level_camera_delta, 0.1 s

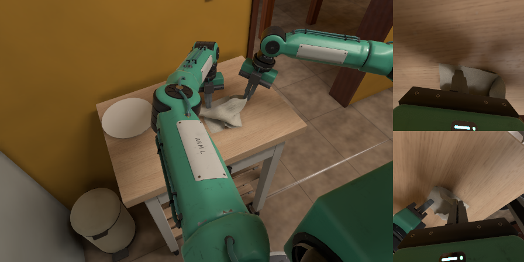R 137 660 666, -28 96 -9, 86 21 -46, 2. L -1 724 694, 1 99 -17, 99 2 15, 0. Camera 1620, -5 79 62, 100 6 0

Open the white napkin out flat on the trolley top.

R500500500500500500501 L498500498499498500506
